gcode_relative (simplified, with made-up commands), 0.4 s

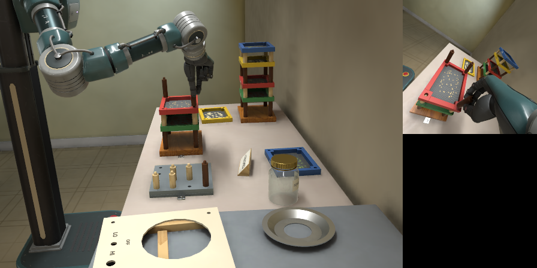R 476 -218 197, 0 7 -100, 25 97 7, 2, tips 16 37 123, 24 60 126, 5 47 121, -10 43 56, -22 42 51. Base. Camera 414 -1373 469, 6 94 -33, 100 -8 -4

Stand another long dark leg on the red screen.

G91 G1 X0.0 Y-0.1 Z-0.9 A0.0 B0.0 C0.0 S0.0
M100 (thumb) -0.2 3.2 -1.2
M100 (index) -0.7 -2.7 -1.6
M100 (middle) 0.0 -1.2 0.0
